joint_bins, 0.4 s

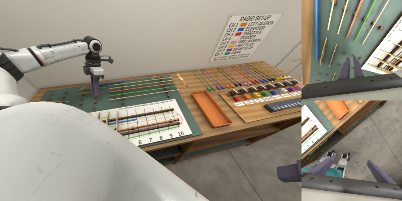R joints 131 60 -97 129 -56 98 -109, 297 -225 269, 0 0 -100, 0 -100 0, 128. L joints 67 85 -72 90 86 -106 -7, 306 561 83, -34 7 -94, -21 -98 0, 14. Torso joints 396. Base. Head 34 49. Camera 135 44 503, 55 37 -75, 56 -83 0

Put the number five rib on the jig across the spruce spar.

128 128 128 128 128 128 128 255 127 118 130 86 99 138 36 27 128 128 128 128 128 128
